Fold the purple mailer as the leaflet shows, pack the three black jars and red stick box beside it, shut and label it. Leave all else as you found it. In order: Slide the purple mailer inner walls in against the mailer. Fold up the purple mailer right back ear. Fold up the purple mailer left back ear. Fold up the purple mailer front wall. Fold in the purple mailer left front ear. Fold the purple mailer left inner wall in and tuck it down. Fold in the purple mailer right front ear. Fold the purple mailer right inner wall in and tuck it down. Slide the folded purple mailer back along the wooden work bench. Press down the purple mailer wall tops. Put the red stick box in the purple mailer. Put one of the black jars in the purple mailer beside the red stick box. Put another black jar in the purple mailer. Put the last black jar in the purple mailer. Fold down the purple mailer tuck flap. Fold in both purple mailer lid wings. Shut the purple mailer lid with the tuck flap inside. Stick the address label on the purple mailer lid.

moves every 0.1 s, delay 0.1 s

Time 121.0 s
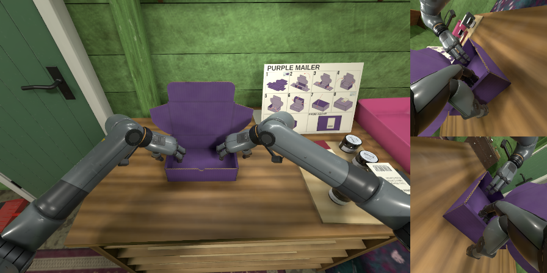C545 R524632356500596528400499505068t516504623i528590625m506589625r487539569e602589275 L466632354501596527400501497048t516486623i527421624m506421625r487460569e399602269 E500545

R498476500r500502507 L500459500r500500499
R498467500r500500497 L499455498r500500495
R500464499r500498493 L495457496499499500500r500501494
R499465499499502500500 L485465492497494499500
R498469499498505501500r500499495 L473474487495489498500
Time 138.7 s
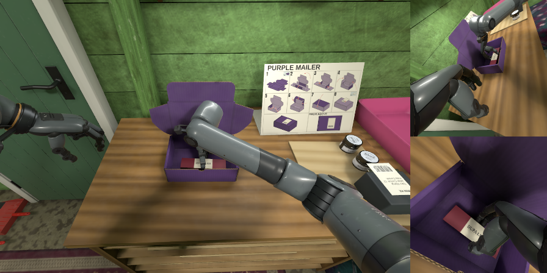C545 R496635353500590456501544590051t517512624i527580625m506580625r487540567e565593295 L418593329500600500423500437048t516486623i527421624m506421625r487460567e381592243 E500545

R500498488483500500500
R500498490487500500500
hold
hold
hold
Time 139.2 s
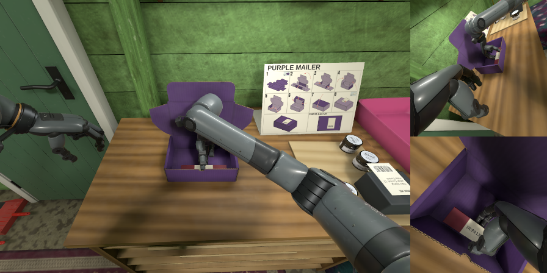C545 R496634347499574433500567574051t517513624i527580625m506580625r487540567e560591297 L418593329500600500423500437048t516486623i527421624m506421625r487460567e381592243 E500545

R501484508511500500500t500497500i500503500m500504500e510495502
R502466514522500500500t500492500i501508500m500508500
R505457509528500500500
R510458501530500500500
R526466497526499500500
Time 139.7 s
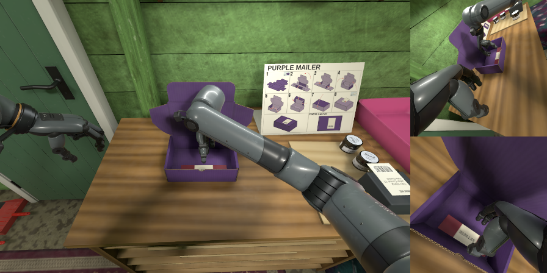C545 R497622352500589455501545589063t517507624i527587625m506587625r487540567e567589297 L418593329500600500423500437048t516486623i527421624m506421625r487460567e381592243 E500545

R543476497519499500500
R561487498513500500500
R572493498509500500500e558497463
R575496497507500500500e556492457
R576496496506500500500
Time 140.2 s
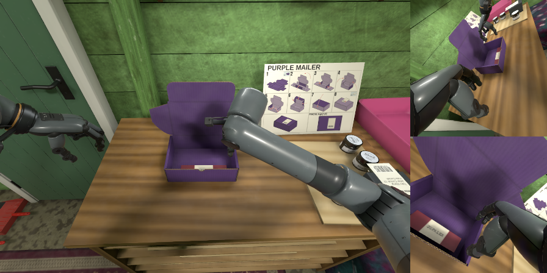C545 R522611352500599488500512599066t517505624i527588625m506588625r487540567e593589283 L418593329500600500423500437048t516486623i527421624m506421625r487460567e381592243 E500545

R574496493506499499500
R572498490507498500500
R570501483507497500500
R566503476507495500500
R559504471507493500500e514493427
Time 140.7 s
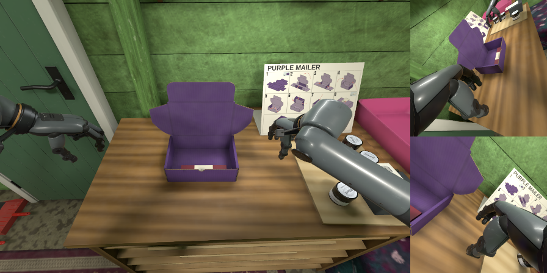C545 R557610348499600499498501600066t517505624i527588625m506588625r487540567e617582252 L418593329500600500423500437048t516486623i527421624m506421625r487460567e381592243 E500545

R554506468506493501500e500508429
R554509465505493501500e492508429
R558510462506492501500e487502429
R561510459507492500500e482499434
R561509459507492500500e481497445
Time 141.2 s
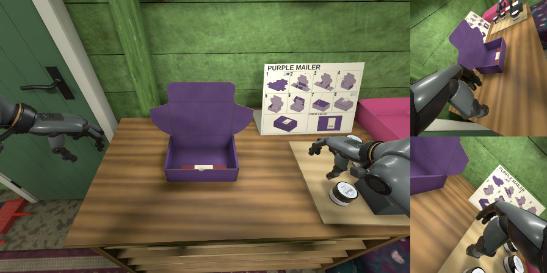C545 R588612332497599512485488598066t517505624i527588625m506588625r487540567e617581214 L418593329500600500423500437048t516486623i527421624m506421625r487460567e381592243 E500545

R543506471505494500500
R519504488
hold
hold
hold
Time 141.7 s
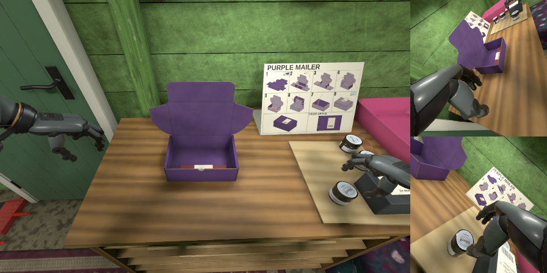C545 R608614318495598521475479594066t517505624i527588625m506588625r487540567e611580198 L418593329500600500423500437048t516486623i527421624m506421625r487460567e381592244 E500545

hold
hold
R500501499
hold
hold
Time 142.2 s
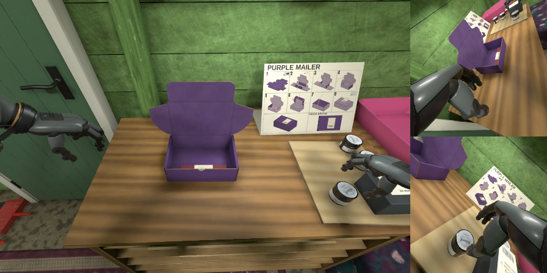C545 R608614318495598520475479595066t517505624i527588625m506588625r487540567e611580198 L418593329500600500423500437048t516486623i527421624m506421625r487460567e381592244 E500545

R500517498t500499500i500501500m500501500
R500533497t500495500i500504500m500505500
R500536498t500496500
R500529499
R499517500
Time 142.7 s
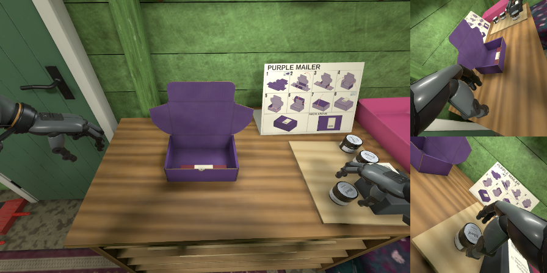C545 R608625317495598520476479595073t517502624i528591625m506592625r487540567e609583197 L418593329500600500423500437048t516486623i527421624m506421625r487460567e381592244 E500545

Ri500501500
hold
hold
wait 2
R501500500
hold
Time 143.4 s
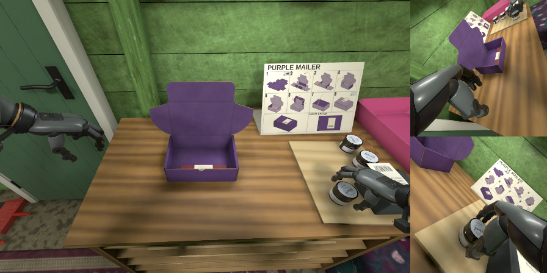C545 R608629317495598520476479595075t517501624i528593625m506593625r487540567e608584197 L418593329500600500423500437048t516486623i527421624m506421625r487460567e381592244 E500545

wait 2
Rt500505500i500497500m500495500
hold
Rt500505500i500497500m500495500
Rt500505500i500497500m500495500
R500500500i500497500m500495500
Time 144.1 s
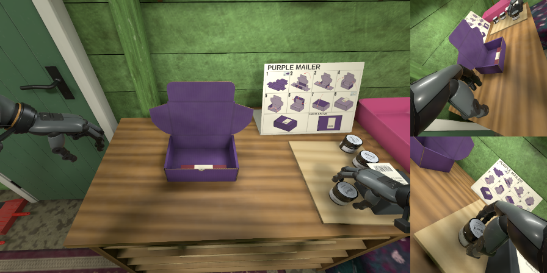C545 R608629317495598520476479595067t517505624i527590625m506588625r487540567e608584197 L418593329500600500423500437048t516486623i527421624m506421625r487460567e381592244 E500545

Rt500504500i500496500m500495500
Rt500504500i500497500m500495500
Rt500504500i500496500m500495500
Rt500499500i500496500m500499500
Ri500496500m500501500
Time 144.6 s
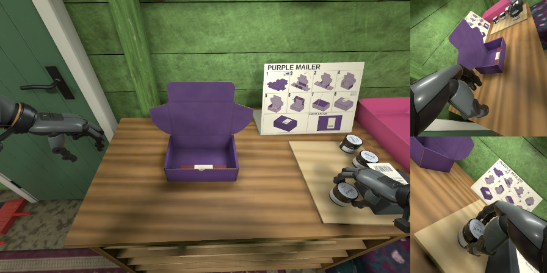C545 R608629317495598520476479595056t517510624i527585625m506582625r487540567e608584197 L418593329500600500423500437048t516486623i527421624m506421625r487460567e381592244 E500545

Rt500504500i500500499m500498500
Rt501512500i500498500m500494499r500500498
Rt501519498i500495500m500491498r500500497
Rt501518498i499493500
Rt501517498i499491500m500490498r500500497
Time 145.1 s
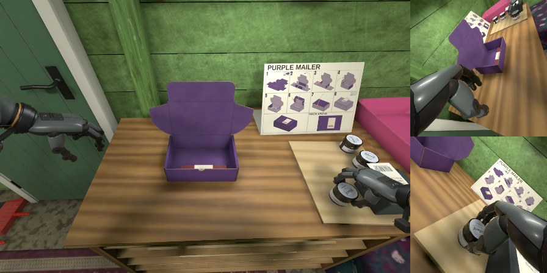C545 R608629317495598520476479595054t517512624i527584625m506581625r487540564e608584197 L418593329500600500423500437048t516486623i527421624m506421625r487460567e381592244 E500545

Rm500489498r500500497
Ri499491499
Rt501517498r500500497
hold
hold
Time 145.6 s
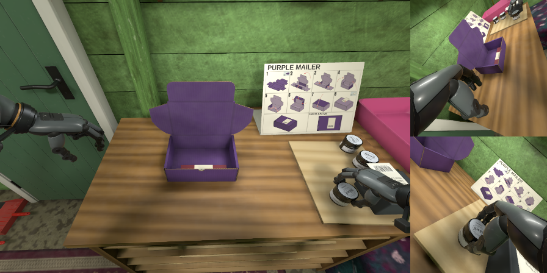C545 R608629317495598520476479595053t517512624i527583625m506580625r487541560e608584197 L418593329500600500423500437048t516486623i527421624m506421625r487460567e381592244 E500545

Rm500490498r500501498
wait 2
Rr500501498
R500488500
R500468500
R499454501
R497450502
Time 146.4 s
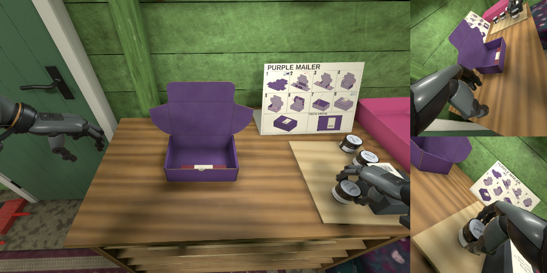C545 R608623317495598520476479595053t517512624i527583625m506580625r486542556e609583197 L418593329500600500423500437048t516486623i527421624m506421625r487460567e381592243 E500545

R491454506499501500500
R482464513499503500500
R469476525500505500500
R453489537500507500500
R443497544501509500500
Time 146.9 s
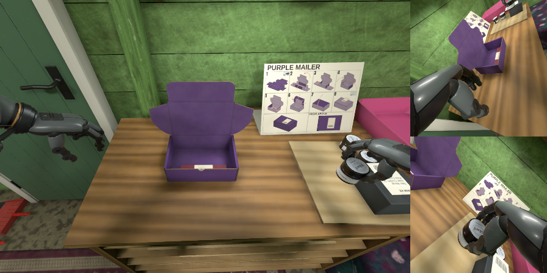C545 R601602323496598520480480596053t517512624i527583625m506580625r486542556e615578204 L418593329500600500423500437048t516486623i527421624m506421625r487460567e381592244 E500545

R439501546501510500500
R439502542501509500500e511489570
R442502536501508500500e500502569
R441503530501506501500e487522566
R437504523501504501500
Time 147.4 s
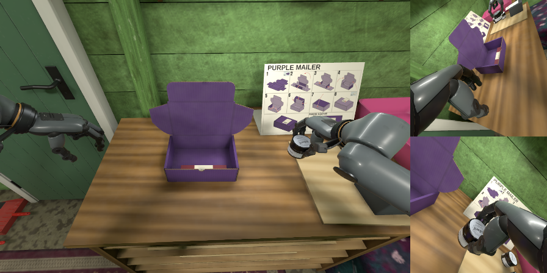C545 R571602345500598519496481598053t517512624i527583624m506580625r486542556e622574238 L418593329500600500423500437048t516486623i527421624m506421625r487460567e381592243 E500545

R434505517501503500500
R433505511
R433505506
R434505504
R434505503e456513541
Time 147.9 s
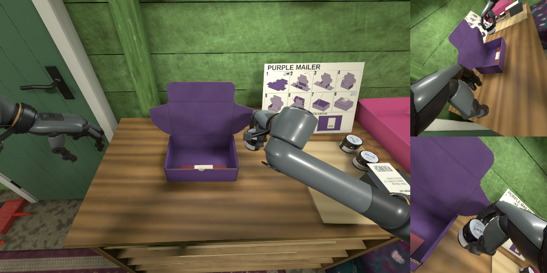C545 R537604354501598520501480598053t517512624i527583624m506580625r486542556e606589268 L418593329500600500423500437048t516486623i527421624m506421625r487460567e381592243 E500545

R434505503e454509538
R435505503e451507534
R436505503e450504529
R435505503e447501526
R435505503e446498522
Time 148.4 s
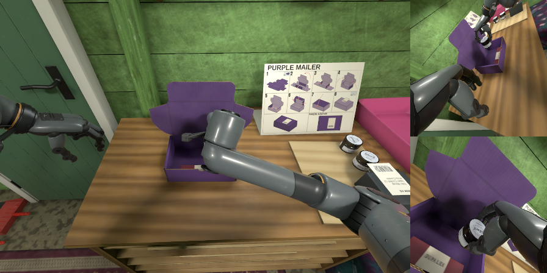C545 R502607357501598520501480598053t517512624i527583624m506580625r486542556e581594288 L418593329500600500423500437048t516486623i527421624m506421625r487460567e381592243 E500545

R444504502e453496516
R467502501e473497508
Re493499502
hold
hold
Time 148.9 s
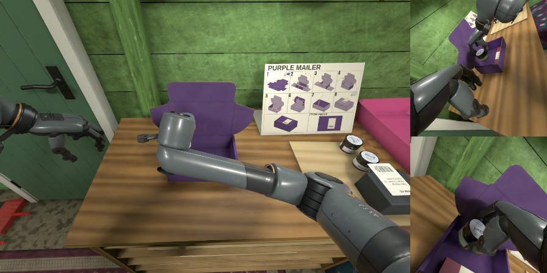C545 R479608358501598520500480598053t517512624i527583624m506580625r486542556e562592296 L418593329500600500423500437048t516486623i527421624m506421625r487460567e381592243 E500545

hold
R500519504
R501537507
R503545505
R502541502e505510491
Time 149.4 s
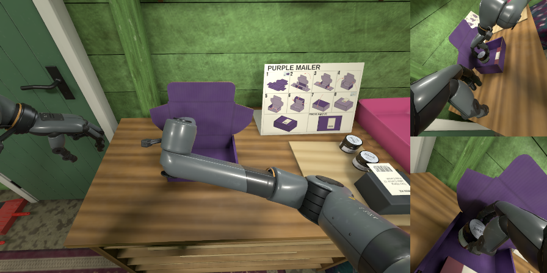C545 R479614359501598520500480598053t517512624i527583624m506580625r486542556e563595294 L418593329500600500423500437048t516486623i527421624m506421625r487460567e381592244 E500545

R501535500e504508493
R500524499e502506495
R500514499
hold
hold
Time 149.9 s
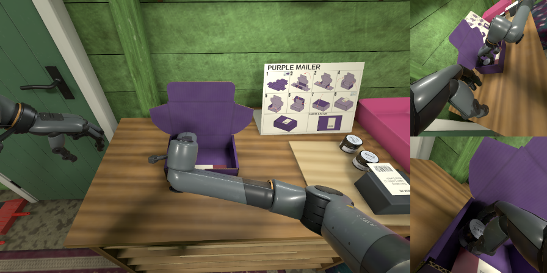C545 R480631359501598520500480598053t517512624i527583624m506580625r486542556e563598291 L418593329500600500423500437048t516486623i527421624m506421625r487460567e381592244 E500545

hold
Rt501513499i500494500m500493499
Rt500504500i500498500m500497500
Rt500499500i500501500m500501500
Rt500499500i500501500m500501500
Rt500499500i500502500m500502500
Rt500498500i500502500m500502500
Rt500494500i500505500m500506500r500499502
Ri500504500r500499505
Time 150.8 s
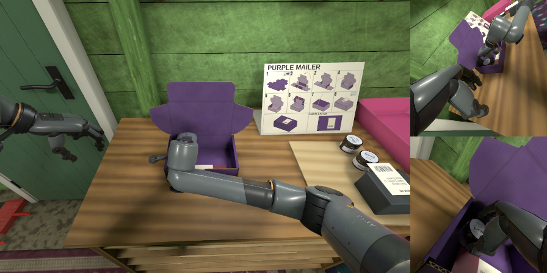C545 R480632360500598520500480598059t516509624i527586625m506584625r486542556e563598291 L418593329500600500423500437048t516486623i527421624m506421625r487460567e381592244 E500545

Rt500497500i500501500r500500506
Rr500499506
Rr500499505
Rt501500500r500499504
R500499500
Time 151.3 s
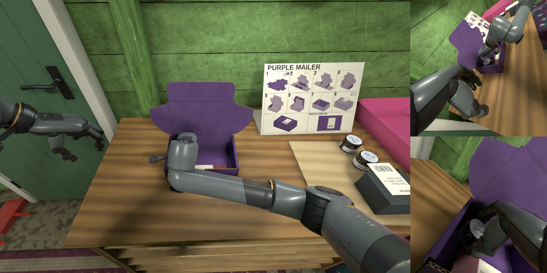C545 R480632360500598520500480598067t516505624i527588625m506588625r487540565e563598291 L418593329500600500423500437048t516486623i527421624m506421625r487460567e381592244 E500545

R500492499
R500483499
R501469499
R505460498
R522465497e518491503
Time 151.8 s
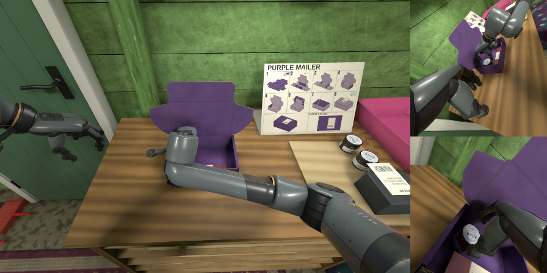C545 R480624359500598520500480598067t517505624i527588625m506588625r487540566e563597292 L418593329500600500423500437048t516486623i527421624m506421625r487460567e381592244 E500545

R541475496e535494495
R560486496e550498483
R572493495e559498473
R576496495e562494466
R577496495e560489460
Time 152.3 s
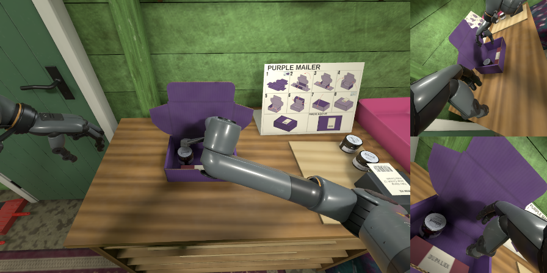C545 R508612357500598521500479598067t517505624i527588625m506588625r487540566e583595286 L418593329500600500423500437048t516486623i527421624m506421625r487460567e381592243 E500545

R575496495e555483457
R576496496e552477453
R575496497500501500500e545473452
R574497498500503500500e537470454
R574498502500507500500
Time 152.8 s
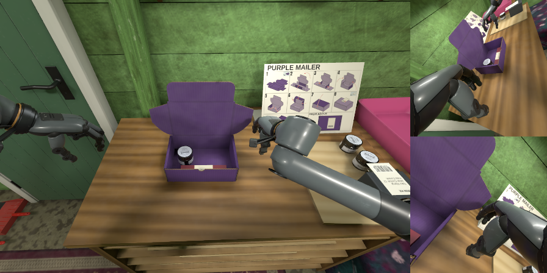C545 R548609354500598521501479598067t517505624i527588625m506588625r487540566e612585262 L418593329500600500423500437048t516486623i527421624m506421625r487460567e381592243 E500545

R572500506500510500500
R571502511500513499500
R570504514500516499500
R570505516500518500500e503492494
R569505517500519500500e501495500
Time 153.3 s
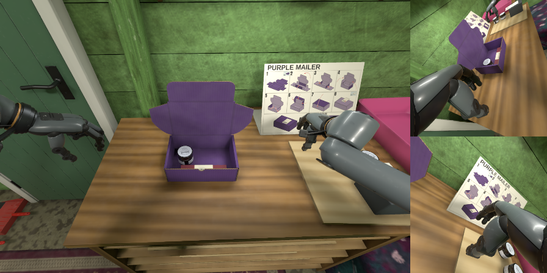C545 R586610359505598520523479595067t517505624i527588625m506588625r487540566e621573246 L418593329500600500423500437048t516486623i527421624m506421625r487460567e381592244 E500545

R569505517500520499500e499500505
R568505517500519499500e497504509
R569505517500519499500e496505513
R568505517501519499500e495505516
R568506517501519499500
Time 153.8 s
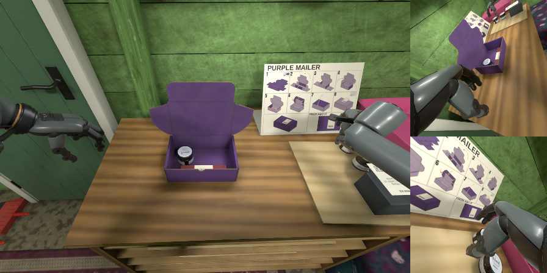C545 R624613368511598517554480582067t517505624i527588625m506588625r487540566e621573249 L418593329500600500423500437048t516486623i527421624m506421625r487460567e381592243 E500545

R564505516500518499500
R539503510500511500500
hold
R500500500501501499500
hold
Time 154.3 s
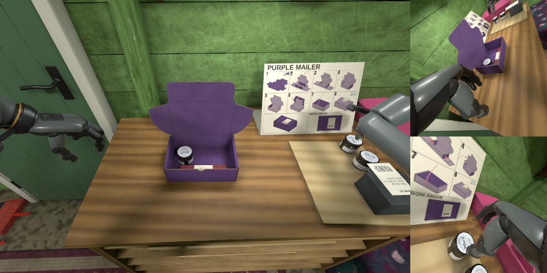C545 R645615372514598514569480569067t517505624i527588625m506588625r487540566e618575257 L418593329500600500423500437048t516486623i527421624m506421625r487460567e381592243 E500545

hold
hold
hold
hold
R499500501
hold
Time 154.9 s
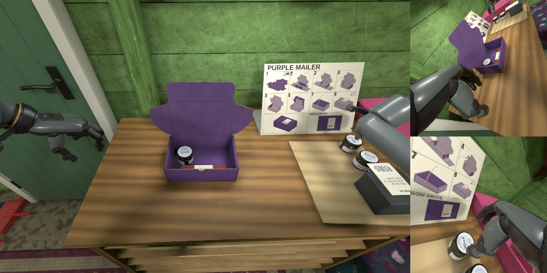C545 R645615373515598515570479569067t517505624i527588625m506588625r487540566e618576257 L418593329500600500423500437048t516486623i527421624m506421625r487460567e381592243 E500545

hold
hold
hold
R498517497t500496500i500505500m500505500
R496532494
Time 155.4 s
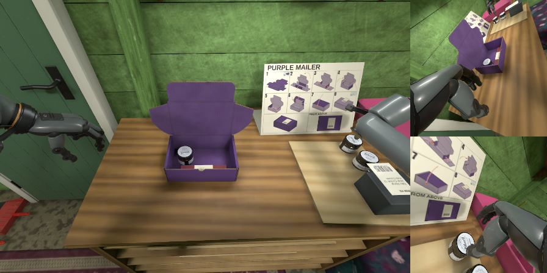C545 R645615373515598515569479569067t517505624i527588625m506588625r487540566e618576258 L418593329500600500423500437048t516486623i527421624m506421625r487460567e381592244 E500545

R496537495
R499530498i500501500
R499518500
R500506500
hold
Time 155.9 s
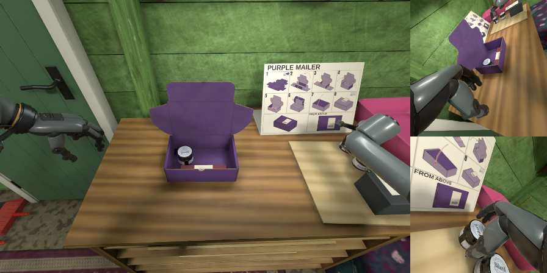C545 R644629371515598515570479569075t517501624i528593625m506593625r487540566e615582256 L418593329500600500423500437048t516486623i527421624m506421625r487460567e381592243 E500545

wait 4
R500500499
hold
hold
hold
Rt500504500i500495500m500495500
hold
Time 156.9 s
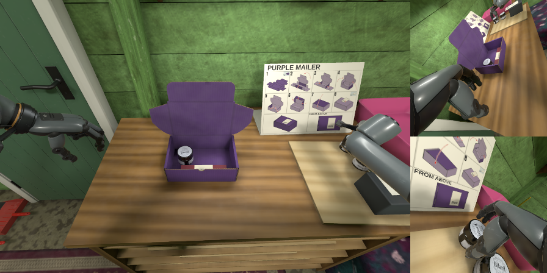C545 R644629371515598515570479569075t517501624i528593625m506593625r487540566e615582256 L418593329500600500423500437048t516486623i527421624m506421625r487460567e381592243 E500545

Rt500504500i500495500m500495500
Rt500504500i500495500m500495500
R500500500t500504500i500495500m500495500
Rt500504500i500495500m500495500
Rt500504500i500495500m500495500
Rt500504500i500495500m500495500
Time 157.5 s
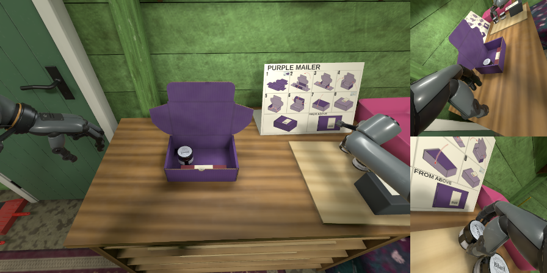C545 R644629371515598515570479569059t517508624i527584625m506584625r487540566e615582256 L418593329500600500423500437048t516486623i527421624m506421625r487460567e381592243 E500545

Rt500499500i500500501m500498500
Rt500506500i500498500m500498499
Rt500513499i500495499m500495498r500500497
Rt501519498i499491499m500492498
Rr500500497
Rt501518498i499490499m500490498r500500497
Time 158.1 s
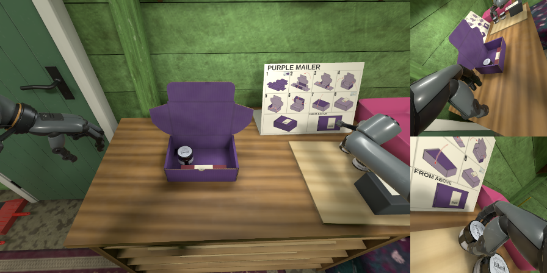C545 R644629371515598515570479569054t517510624i527581625m506581624r487540564e615582256 L418593329500600500423500437048t516486623i527421624m506421625r487460567e381592243 E500545

Rr500500497
Rr500500497
Rm500491499r500500497
hold
Rt502518498r500501498
R500500500
hold
Rr500501499
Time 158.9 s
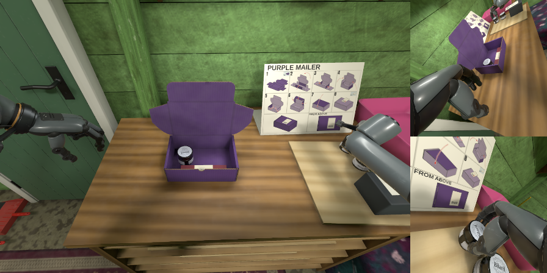C545 R644629371515598515570479569053t517510624i527581625m506580625r487541558e615582256 L418593329500600500423500437048t516486623i527421624m506421625r487460567e381592244 E500545

R500492500
R500477500e506487499
R500462500
R499454499
R495455498500499500500
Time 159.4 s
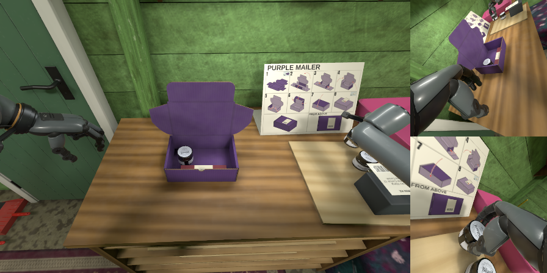C545 R644618371515598515570479569053t517510624i527581625m506580625r487542557e617578256 L418593329500600500423500437048t516486623i527421624m506421625r487460567e381592243 E500545

R488458497500496500500
R473469494499492500500
R455481490499488500500e508486484
R441492486499484500500
R432498483500480500500
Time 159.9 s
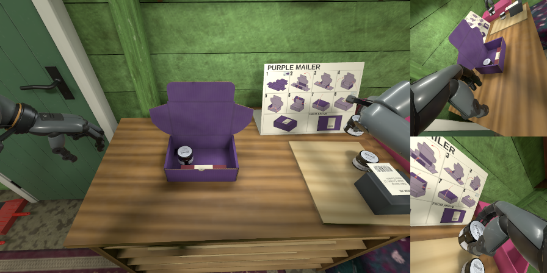C545 R632602369513598516561479576053t517510624i527581625m506580625r487542557e621569252 L418593329500600500423500437048t516486623i527421624m506421625r487460567e381592243 E500545

R427502482500479500500
R425503482499479501500
R425503483499479501500e500501497
R426503483499479501500e499502501
R427504485500481501500e497507508
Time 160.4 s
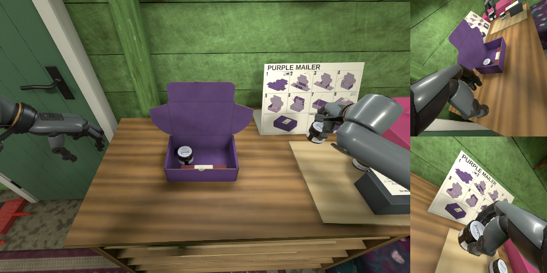C545 R590602359506598520526479594053t517510624i527581625m506580625r487542557e623569246 L418593329500600500423500437048t516486623i527421624m506421625r487460567e381592244 E500545

R429504488500484501500
R430505491499487501500
R432504495499490501500
R434505499500494500500
R436506501500497500500
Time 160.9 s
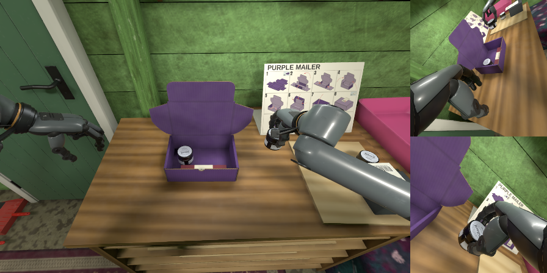C545 R556603354501598520503480598053t517510624i527581625m506580625r487542557e618577256 L418593329500600500423500437048t516486623i527421624m506421625r487460567e381592244 E500545

R436506502500498501500
R437506503e462518541
R437506504e458514540
R438506504e454512537
R438506503e452509533
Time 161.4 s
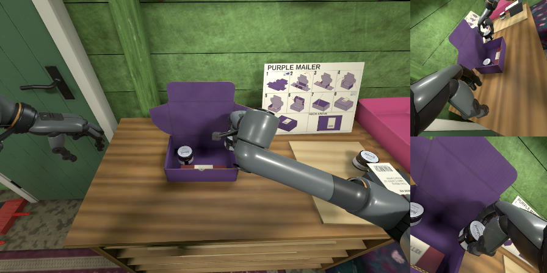C545 R519606356500598520501480598053t517510624i527581625m506580625r487542557e599588279 L418593329500600500423500437048t516486623i527421624m506421625r487460567e381592244 E500545

R438506503e450506529
R451505502e460503521
R476502501
hold
R503500500
